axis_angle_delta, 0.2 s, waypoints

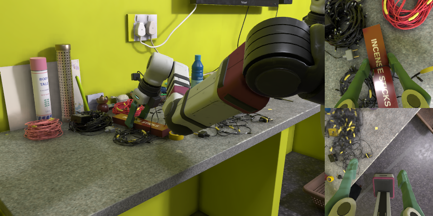R 620 -51 212, 22 12 -97, -31 -93 -18, 100. L 563 482 27, 27 36 -89, 80 -60 0, 43. Camera -392 372 355, 96 3 -29, 3 -100 0

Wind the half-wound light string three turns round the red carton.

right position: 0.0 0.0 0.0
left position: -0.4 -0.9 0.9; rotation: -0.81 0.58 0.00 2.5; gripper: 3.5
